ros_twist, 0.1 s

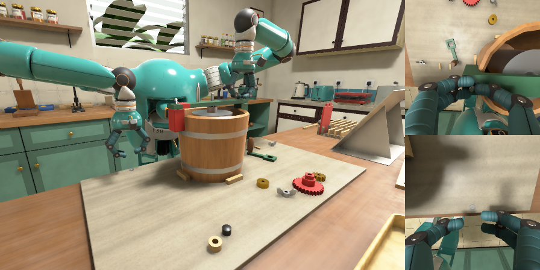R 349 -159 63, -1 -2 -100, 29 -96 1, 26, tips 0 -22 129, 12 21 130, -12 21 131. L 388 215 235, 0 -1 -100, 28 -96 1, 1, tips 0 12 129, 12 -5 130, -12 -8 131. Base. Camera 967 -123 296, -91 31 -28, 33 95 0

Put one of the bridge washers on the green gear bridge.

right_twist: {linear: {x: 0.000, y: 0.000, z: 0.000}, angular: {x: 0.00, y: 0.00, z: 0.00}}
right_gripper: {position: 0.026}
right_thumb: {thumb_x: 0.000, thumb_y: 0.000, thumb_z: 0.000}
right_index: {index_x: 0.000, index_y: 0.000, index_z: 0.000}
right_middle: {middle_x: 0.000, middle_y: 0.000, middle_z: 0.000}
left_twist: {linear: {x: 0.000, y: 0.000, z: 0.000}, angular: {x: 0.00, y: 0.00, z: 0.00}}
left_gripper: {position: 0.005}
left_thumb: {thumb_x: 0.000, thumb_y: 0.010, thumb_z: 0.000}
left_index: {index_x: 0.000, index_y: -0.020, index_z: 0.001}
left_middle: {middle_x: 0.000, middle_y: -0.010, middle_z: 0.001}
cmd_vel: {linear: {x: 0.000, y: 0.000}, angular: {z: 0.00}}
